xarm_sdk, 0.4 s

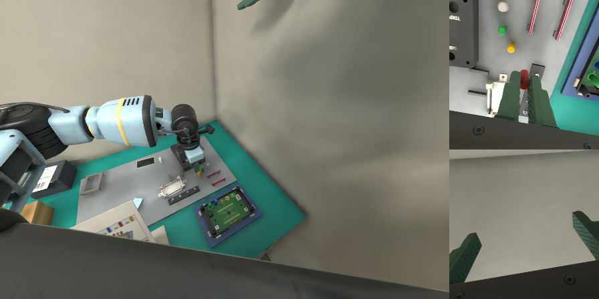R 632 54 1461, 76 56 -33, -17 -33 -93, 110. L 455 167 971, 1 0 -100, -79 -61 0, 11. Base. Camera 127 11 1417, 69 9 -71, 14 -99 0
right.set_servo_cartesian([631.7, 53.5, 1460.9, -109.6, -8.9, -50.4])
right.set_gripper_position(850)
left.set_servo_cartesian([454.6, 166.7, 971.4, -179.7, -0.1, -52.2])
left.set_gripper_position(81)
base.move(0.0, 0.0, 0.0)

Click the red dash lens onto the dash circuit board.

right.set_servo_cartesian([631.9, 53.7, 1461.0, -109.8, -8.8, -50.4])
left.set_servo_cartesian([396.3, 82.9, 970.4, -179.9, -0.2, -52.3])
left.set_gripper_position(0)
base.move(-0.1, -0.2, 0.0)
